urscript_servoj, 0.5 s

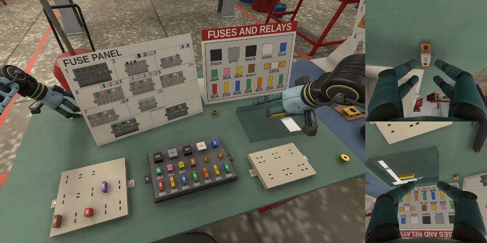R joints 64 80 -58 130 -111 77 138, 474 -295 170, 50 1 -87, -2 100 0, 41, tips 18 -29 131, 19 29 131, -19 66 131, -19 -66 131. L joints 63 49 -56 39 -82 77 12, 599 433 36, 26 -43 -87, 86 51 0, 31, tips 19 24 131, 19 -23 131, -19 -23 131, -19 23 131. Torso joints 698. Base. Head 0 52. Camera 129 0 542, 62 0 -78, 0 -100 0
servoj([1.1256, 1.4041, -1.0157, 2.2648, -1.9411, 1.3471, 2.4128]) # right
rq_move(161) # right
set_thumb([0.018, -0.029, 0.131]) # right
set_index([0.019, 0.029, 0.131]) # right
set_middle([-0.019, 0.066, 0.131]) # right
set_ring([-0.019, -0.066, 0.131]) # right
servoj([1.1066, 0.8604, -0.9696, 0.6891, -1.4266, 1.3499, 0.2125]) # left
rq_move(184) # left
set_thumb([0.019, 0.024, 0.131]) # left
set_index([0.019, -0.023, 0.131]) # left
set_middle([-0.019, -0.023, 0.131]) # left
set_ring([-0.019, 0.023, 0.131]) # left
set_torso([0.698])
set_base([0.000, 0.000, 0.0000])
set_head([-0.0005, 0.8992])

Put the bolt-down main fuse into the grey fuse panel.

set_thumb([0.018, -0.030, 0.131]) # right
set_index([0.019, 0.028, 0.131]) # right
servoj([1.1021, 0.8334, -0.9735, 0.6407, -1.4286, 1.3425, 0.1700]) # left
set_middle([-0.019, -0.024, 0.131]) # left
set_base([0.000, 0.000, -0.0002])
